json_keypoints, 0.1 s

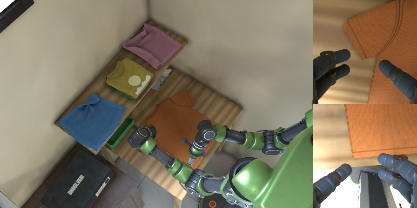R 351 175 913, 0 0 -100, 29 -96 0, 35, tips 0 -27 145, 12 26 147, -12 26 147. L 558 308 914, 0 0 -100, 32 -95 0, 38, tips 0 27 145, 12 -28 146, -12 -28 146. Base. Camera 60 567 2493, 37 -24 -90, -61 -79 -4
{"right": {"points": [351.3, 175.7, 1033.4, 343.0, 201.6, 913.3, 359.1, 148.8, 913.5], "thumb": [0.0, -26.7, 145.4], "index": [11.5, 25.7, 146.6], "middle": [-11.5, 25.7, 146.6]}, "left": {"points": [558.3, 308.1, 1033.7, 567.1, 280.2, 913.8, 548.6, 335.2, 913.7], "thumb": [0.0, 27.5, 145.5], "index": [11.5, -27.6, 146.4], "middle": [-11.5, -27.6, 146.4]}, "base": [0.0, 0.0, 0.000]}

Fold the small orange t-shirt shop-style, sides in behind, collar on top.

{"right": {"points": [344.0, 185.6, 1013.2, 338.5, 202.8, 892.3, 352.2, 157.9, 894.4], "thumb": [0.0, -20.7, 144.4], "index": [11.5, 20.7, 146.1], "middle": [-11.5, 20.7, 146.1]}, "left": {"points": [559.9, 318.0, 1017.4, 571.0, 292.6, 897.9, 547.9, 338.4, 897.0], "thumb": [0.0, 21.7, 144.4], "index": [11.5, -22.9, 145.9], "middle": [-11.5, -22.9, 145.9]}, "base": [0.1, -0.1, 0.000]}
